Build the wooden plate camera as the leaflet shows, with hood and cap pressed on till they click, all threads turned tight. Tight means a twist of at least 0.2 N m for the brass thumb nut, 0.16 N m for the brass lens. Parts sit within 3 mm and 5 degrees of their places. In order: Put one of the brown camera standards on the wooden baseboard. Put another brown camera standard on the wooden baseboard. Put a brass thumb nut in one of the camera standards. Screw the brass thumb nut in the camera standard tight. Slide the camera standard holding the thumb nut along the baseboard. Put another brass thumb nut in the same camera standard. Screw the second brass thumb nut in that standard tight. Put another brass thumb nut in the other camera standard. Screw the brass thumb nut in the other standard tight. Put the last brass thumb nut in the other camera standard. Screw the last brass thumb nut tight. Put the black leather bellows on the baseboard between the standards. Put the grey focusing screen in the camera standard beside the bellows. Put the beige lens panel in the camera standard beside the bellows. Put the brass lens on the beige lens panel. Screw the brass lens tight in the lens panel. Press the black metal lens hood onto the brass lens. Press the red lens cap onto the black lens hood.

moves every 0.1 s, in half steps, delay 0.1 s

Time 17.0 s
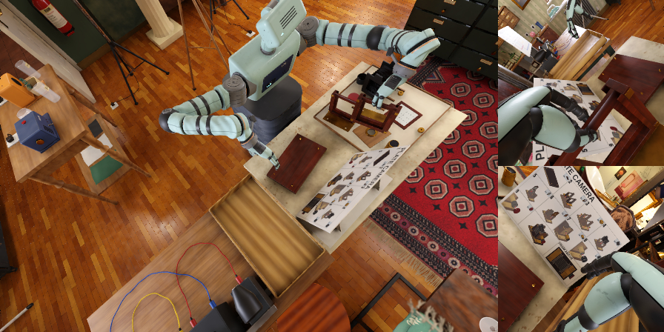C563 R476695343500600500578500437081t513490603i518589604m503590605e386660378 L580682385501600500571500570004t515469604i520451606m501454604e595675461

L392494494500494503500
L393496492
L393496492499496502500
L393498492499494502500
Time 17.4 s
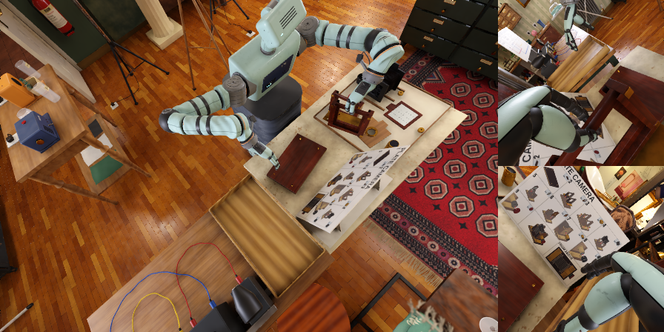C563 R475695343500600500578500437081t513490603i518589604m503590605e386660378 L557682382500600500568500573003t515469604i520451606m501454604e592675457

L395502494
L399518494499496502500
L406538495499494502500
L424560495499494502500
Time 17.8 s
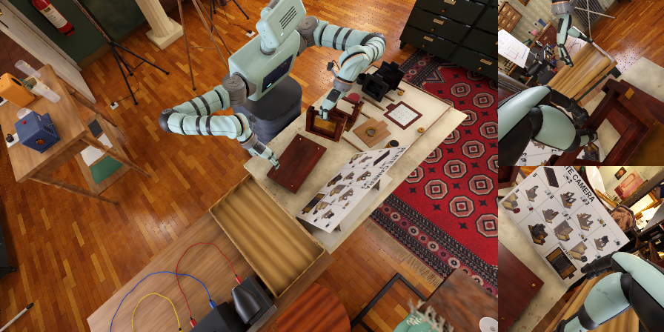C563 R475695343500600500578500437081t513490603i518589604m503590605e386659378 L534683379500600500566500575003t515469604i520451606m501454604e585673449

L441578496
L456584499500496500500e485564484
L464584501e486566489
L472568501499498502500
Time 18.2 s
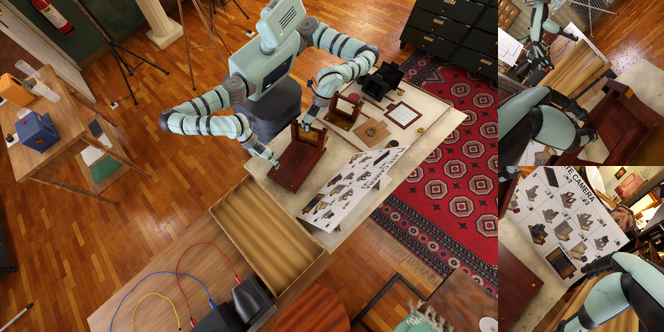C563 R475695343500600500578500437081t513490603i518589604m503590605e386660378 L517701378500600500563500578003t515469604i520451606m501454604e581683444

L479548502
L490524503
L498504503
hold
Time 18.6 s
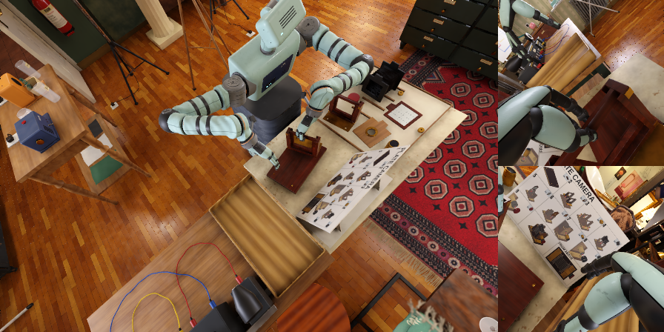C563 R475695343500600500578500437081t513490603i518589604m503590605e386659378 L513713377499600500562501579003t515469604i520451606m501454604e579691443

hold
hold
hold
L502494501
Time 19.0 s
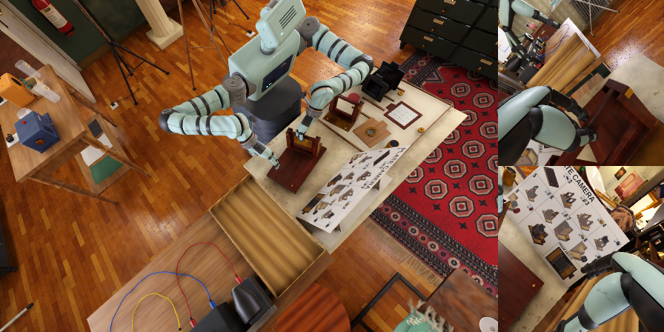C563 R475695343500600500578500437081t513490603i518589604m503590605e386659378 L512713377499600500562501578003t515469604i520451606m501454604e579691443

hold
hold
hold
L502498504500506500500
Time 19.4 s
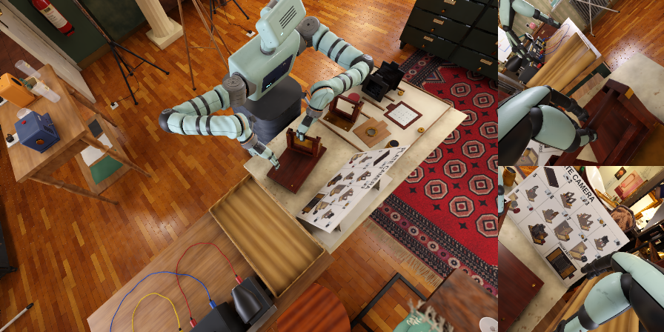C563 R475695343500600500578500437081t513490603i518589604m503590605e386659378 L513713377499600500562501579003t515469604i520451606m501454604e579691443

L504500505500512500500
L504502505500516500500
L504502505500518500500
L502500504500516500500
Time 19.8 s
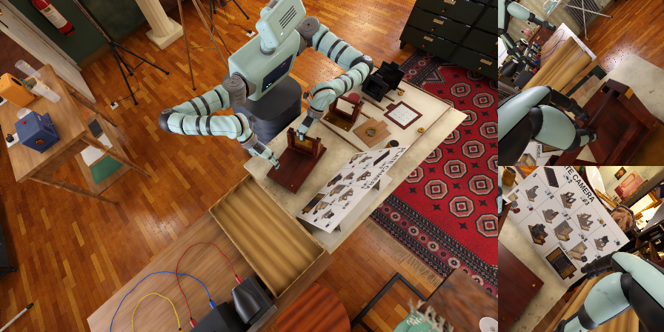C563 R475695343500600500578500437081t513490603i518589604m503590605e386659378 L513714377499600500568501573003t515469604i520451606m501454604e579693443

L502498504500512500500
hold
L500496503500502500500
hold
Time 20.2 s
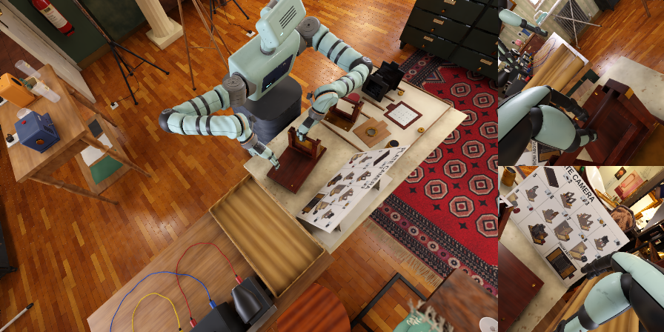C563 R475695343500600500578500437081t513490603i518589604m503590605e386659378 L514715378499600500574501567003t515469604i520451606m501454604e579694443

hold
hold
L500500503
L500504503
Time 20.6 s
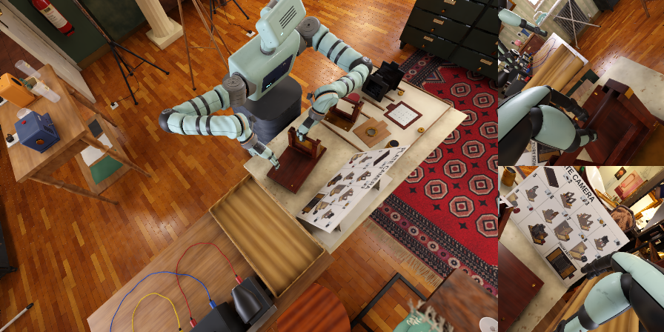C563 R475695343500600500578500437081t513490603i518589604m503590605e386659378 L514715377499600500575501567003t515469604i520451606m501454604e579694443

L499506502500502500500
L498506503
L499506504
L500506503501500498500
